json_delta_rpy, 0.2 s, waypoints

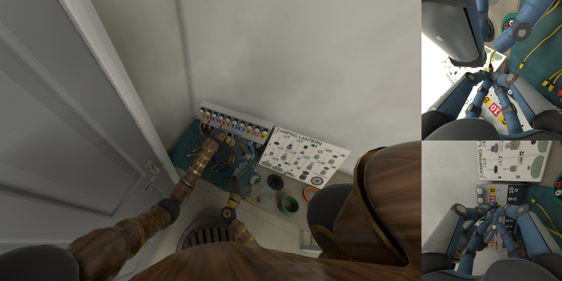R 407 -288 194, 78 -62 0, 44 55 -71, 36, tips 0 -28 179, 27 0 179, 0 28 179, -27 0 179. L 490 -338 184, -15 -73 -66, -32 67 -67, 0, tips 0 9 180, 13 -3 181, 0 -9 179, -10 0 180. Base. Head -10 54. Camera 104 -15 946, 57 -11 -81, -18 -98 0

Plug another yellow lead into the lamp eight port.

{"right": {"position": {"x": -0.1, "y": -0.2, "z": 0.0}, "thumb": {"thumb_x": 0.0, "thumb_y": 0.2, "thumb_z": -0.1}, "index": {"index_x": 0.1, "index_y": 0.0, "index_z": 0.0}, "middle": {"middle_x": 0.0, "middle_y": -0.2, "middle_z": 0.4}, "ring": {"ring_x": 0.3, "ring_y": 0.0, "ring_z": 0.0}}, "left": {"position": {"x": 0.1, "y": -0.4, "z": -0.5}, "thumb": {"thumb_x": 0.0, "thumb_y": -18.4, "thumb_z": -11.2}, "index": {"index_x": -26.4, "index_y": 3.5, "index_z": -17.2}, "middle": {"middle_x": 0.1, "middle_y": 23.2, "middle_z": -15.2}, "ring": {"ring_x": 25.6, "ring_y": -0.1, "ring_z": -17.2}}, "base": {"forward": 0.5, "left": -0.4, "turn_left": -0.1}, "head": {"pan": 0.0, "tilt": -0.1}}
